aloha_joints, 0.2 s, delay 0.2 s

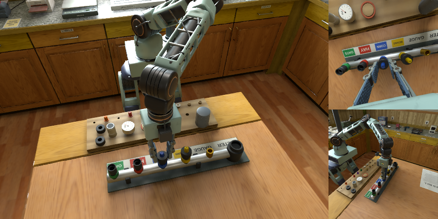R joints -31 59 -70 81 55 78 137, 595 -67 110, -1 0 -100, -5 100 0, 33. Torso joints 353. Base. Camera 976 -139 694, -69 15 -71, 23 97 -2
[-0.547, 1.024, -1.218, 1.415, 0.956, 1.363, 2.386, 0.24, 0.353, 0.000, 0.000, 0.000]

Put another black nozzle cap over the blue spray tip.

[-0.566, 1.064, -1.282, 1.425, 1.021, 1.393, 2.770, 0.32, 0.353, 0.000, 0.000, 0.000]
